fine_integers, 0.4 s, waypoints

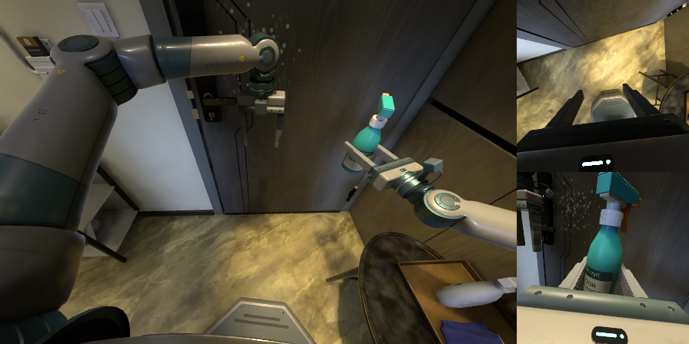R 618 -266 965, 90 44 0, 44 -90 -1, 66. L 622 44 948, 0 0 -100, 0 -100 0, 95. Base. Head 6 46. Camera 136 6 1304, 69 7 -72, 10 -100 0
61839,-26647,96520,-19694,-4446,-19685,6555,62219,4419,94848,31403,47,-46,9476,0,0,0,979,7983

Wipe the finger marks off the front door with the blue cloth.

61776,-26630,96682,-19631,-4493,-19708,5630,62196,4301,94824,31388,86,-75,9476,5,2,-1763,978,7981
